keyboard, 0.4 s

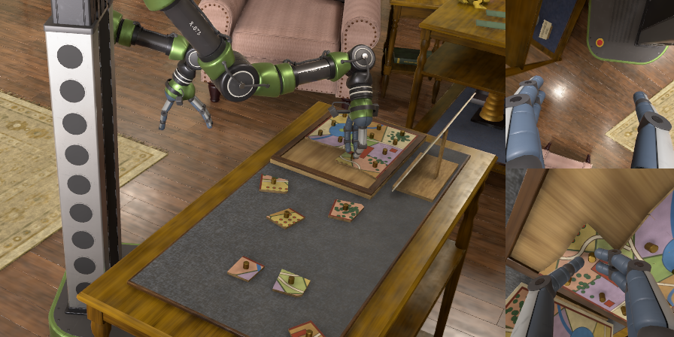R 331 978 1726, 0 100 0, -20 0 98, 15, tips 0 -17 146, 12 16 147, -12 16 146. L -140 1087 2024, 16 99 -1, -99 16 4, 126, tips 0 75 145, 12 -74 147, -12 -74 147. Base. Camera 1826, 3 52 85, 100 -6 0

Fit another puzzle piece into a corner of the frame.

R> a18 r16 s70 e6
